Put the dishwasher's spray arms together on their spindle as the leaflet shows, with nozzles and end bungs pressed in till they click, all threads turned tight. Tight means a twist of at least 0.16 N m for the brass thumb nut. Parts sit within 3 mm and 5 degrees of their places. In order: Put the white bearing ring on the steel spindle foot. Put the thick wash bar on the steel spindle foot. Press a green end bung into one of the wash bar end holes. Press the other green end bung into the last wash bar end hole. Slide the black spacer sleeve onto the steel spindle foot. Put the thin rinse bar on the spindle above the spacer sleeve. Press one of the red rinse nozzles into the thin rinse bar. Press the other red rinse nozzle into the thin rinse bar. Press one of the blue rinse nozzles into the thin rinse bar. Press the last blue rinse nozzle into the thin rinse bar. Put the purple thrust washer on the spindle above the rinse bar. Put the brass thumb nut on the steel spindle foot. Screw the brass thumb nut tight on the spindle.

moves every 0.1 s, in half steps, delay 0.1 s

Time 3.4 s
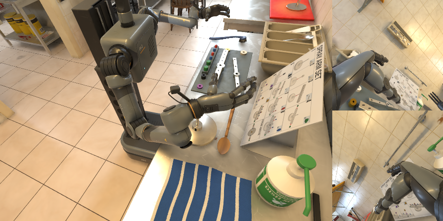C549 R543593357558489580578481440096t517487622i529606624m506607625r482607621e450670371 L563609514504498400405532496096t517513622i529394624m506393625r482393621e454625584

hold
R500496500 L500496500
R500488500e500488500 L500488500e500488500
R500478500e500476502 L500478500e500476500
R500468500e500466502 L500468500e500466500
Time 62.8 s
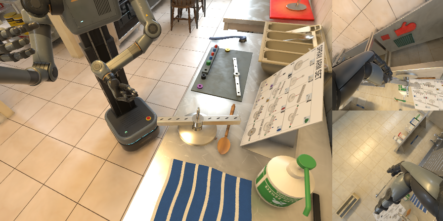C549 R408543359595488530528481406096t517487622i529606623m506607625r482607621e341620426 L447648405591492459514414549000t517460623i524448625m506450624r487459561e472612487

hold
Lt500499500i500501500m500501500
Lt500509502i501488503m500503497
Lt500524504i503472504m500512478r500500502
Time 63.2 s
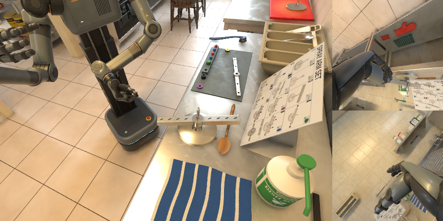C549 R408543359595488530528481406096t517487622i529606623m506607625r482607621e341620426 L447648404591492459514414549000t517460623i524448625m506450624r487459561e472612487

Lt498537502i504458501m500509461r500501504
Lt501535499i504460496m500500460r500501505
Lt501525496m500495476
Lt501519496r500500502
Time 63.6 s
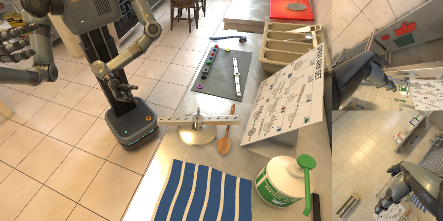C549 R408543359595488530528481406096t517487622i529606623m506607625r482607621e341620426 L447648404591492459515414549044t516494626i528407627m506460585r487460565e472612487

Lm500499497
hold
Li500499500
hold
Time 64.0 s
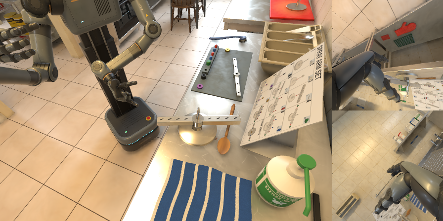C549 R408543359595488530528481406096t517487622i529606623m506607625r482607621e342620426 L447648404591492459514414549070t517512622i529396624m506456575r487460567e472612487

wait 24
L500504500501498510500t500492502i500503501
L500510500501494520500t500486502i499508501
L498518500502492527500t500484501i499511500
L498524498502490531500t500488500i499510500
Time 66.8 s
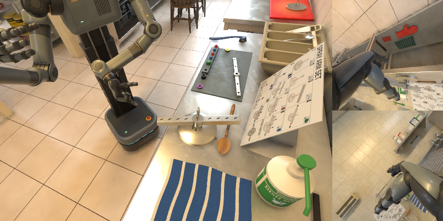C549 R408543359595488530528481406096t517487622i529606623m506607625r482607621e342620426 L447649404592499461520415549060t517505624i528400626m506456575r487460567e472612488

L498528498501490535500t500490499
L498530498499490534500t499489500i499507499
L500534500499490534500t499492500i499509499
L500534500499490534500t500495500i499510499
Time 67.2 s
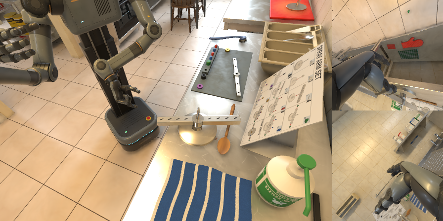C549 R408543359595488530528481406096t517487622i529606623m506607625r482607621e341620426 L446656404592523468536422550039t517490623i527412625m506456575r487460567e471615491

L500534500497490534500i499511500
L502534498497490534500i499505500
L502536498497492534500t500499500i500504500
L500536500495492534500t500498500i500502500
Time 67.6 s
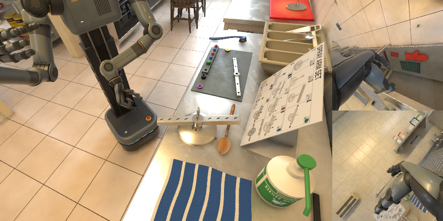C549 R408543359595488530528481406096t517487622i529606623m506607625r482607621e341620426 L446664404586545475551434555028t517485623i526425625m506456575r487460567e471618496

L502536500495490534500t500501500i500501500
L504536499495490534500t500492499i499508499m500500499r500500499
L502538498493490535500t500498500i500501500m500499500r500500501
L502536500493490535500t500493499i499506499m500500499r500500499
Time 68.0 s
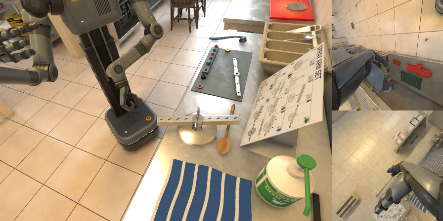C549 R408543359595489530528481406096t517487622i529606623m506607625r482607621e341620426 L446673404573565479562450561024t517483623i526428625m506456575r487460567e472620502

L504536501493490533500t500501501i500496501m500500501r500500501
L502536500491490533500
L502536500491490533500
L504536501491490533500t500501500i500499500
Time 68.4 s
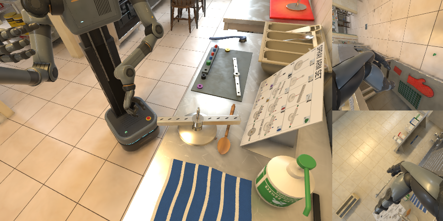C549 R408543359595489530528481406096t517487622i529606623m506607625r482607621e341620426 L446681403555581480567471568022t517480624i526428625m506456575r487460567e472622508

L504534501489490533500
L504534501489492531500r500500499
L504530503490492529500
L504524501490492527500
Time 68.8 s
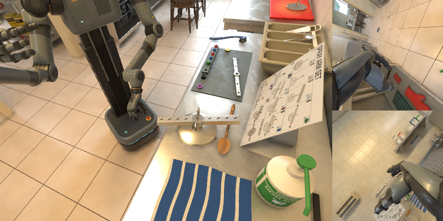C549 R408543359595489530528481406096t517487622i529606623m506607625r482607621e341620426 L446690403535591477567493574023t517481624i526427625m506456575r487460567e471624514

L502518502493494521500
L502508500494496513500
L502504500497498506500
hold
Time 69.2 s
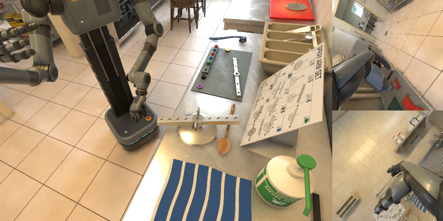C549 R408543359595489530528481406096t517487622i529606623m506607625r482607621e341620426 L446693403522594473563507577023t517481624i526427625m506456575r487460566e471624517

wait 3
L498500500
L496500499
hold
hold
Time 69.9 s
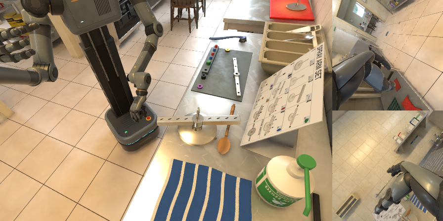C549 R408543359595489530528481406096t517487622i529606623m506607625r482607621e342620426 L446694403521594473563508577023t517481624i526427625m506456575r487460566e471624517

hold
L500502500
R500506500 L500506500
R500514500e500514500 L500512500e504512501
R500520500e500522498 L500518500e506522501
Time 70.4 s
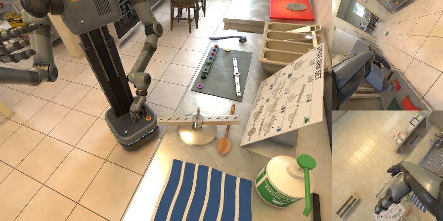C549 R408544359595489530528481406096t517487622i529606623m506607625r482607621e342620426 L446694403521594473563508577023t517481624i526427625m506456575r487460566e471625516

R500524500e498526498 L500526500e504528501
R500530500e500530498 L500530500e502532500
R500536500e500538500 L500536500e500538502
R500542500e500542502 L500542500e500540500
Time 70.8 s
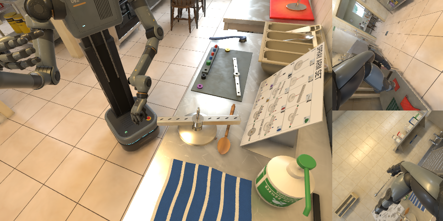C549 R408549359595489530528481406096t517487622i529606623m506607625r482607621e341626426 L446700403521594473563508577023t517481624i526427625m506456575r487460566e472630516

R500548500e501544504 L500548500e498542500
R500550500e501546506 L500550500e496542499
R500546500e499544504 L500546500e498542500
R500544502e500542502 L500544500e500542500
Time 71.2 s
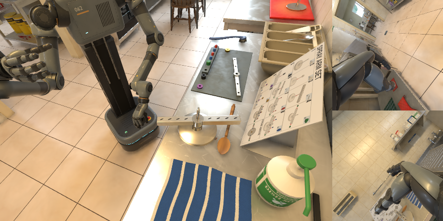C549 R408560359595488530528481406096t517487622i529606623m506607625r482607621e342636427 L446710403521594473563508577023t517481624i526427625m506456575r487460566e471640516

R500542502e500542500 L500542500e500542500
R500540500e500540498 L500540500e500542502
R500540500e500540498 L502540500e500542502
R500542500e500542500 L500542500e502542500
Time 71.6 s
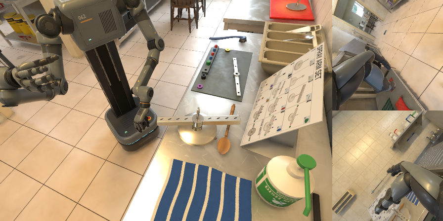C549 R408569359595488530528481406096t517487622i529606623m506607625r482607621e342645427 L446720403521594473563508577023t517481624i526427625m506456575r487460566e471649516

R500542500e500542500 L500542502e502542500
R500540500e500540498 L500540500e502542502
R500540500e500542500 L500542500e500542500
R500544500e500542502 L500544500e498542500
